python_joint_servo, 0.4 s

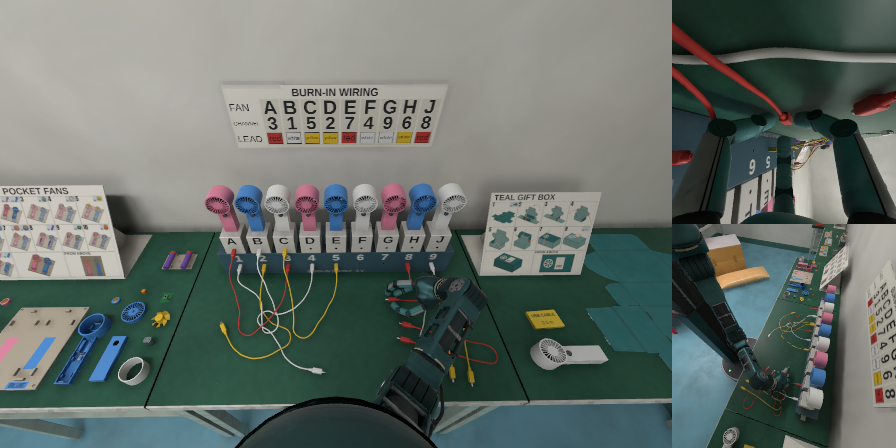R joints 41 27 70 34 -73 -162, 524 -174 21, 22 69 -69, -73 59 36, 27, tips 0 -21 152, 19 11 152, -19 11 152. Torso joints 660. Base. Head 0 46. Camera 110 0 757, 70 0 -72, 0 -100 0
arm.servo_j([0.708, 0.469, 1.230, 0.587, -1.280, -2.823])
arm.gripper.move(0.027)
arm.move_thumb(0.000, -0.021, 0.152)
arm.move_index(0.019, 0.011, 0.152)
arm.move_middle(-0.019, 0.011, 0.152)
torso.move(0.660)
base.move(0.000, 0.000, 0.000)
head.move(0.001, 0.798)

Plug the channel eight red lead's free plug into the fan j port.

arm.servo_j([0.705, 0.468, 1.222, 0.581, -1.279, -2.824])
arm.gripper.move(0.011)
arm.move_thumb(0.000, -0.012, 0.150)
arm.move_index(0.008, 0.005, 0.148)
arm.move_middle(-0.008, 0.004, 0.148)
